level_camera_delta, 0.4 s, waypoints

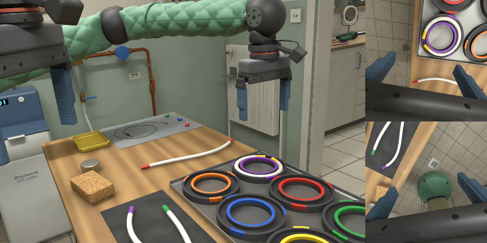R -181 117 344, 0 100 0, -26 0 -96, 110. L 173 225 697, 0 100 -1, -91 0 -42, 106. Camera 363, -3 32 95, 100 8 0

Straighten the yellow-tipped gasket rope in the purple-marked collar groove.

R500500500 L500468500501500500504
